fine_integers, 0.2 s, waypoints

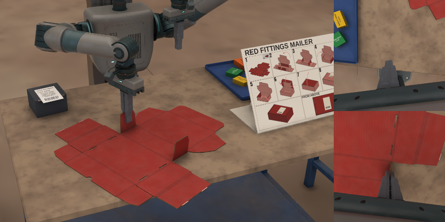R 725 -189 51, -1 0 -100, -91 -41 0, 2. L 415 137 159, 0 0 -100, 26 -97 0, 0. Base. Camera 2156 -630 917, -81 33 -49, 38 93 1
72480,-18937,5133,26382,-17006,-72,201,41492,13668,15898,31145,4083,-50,0,0,0,0

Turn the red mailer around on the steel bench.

72147,-15468,5133,23578,-20718,-89,0,41521,13697,15879,31124,4081,30,10,7,37,-2
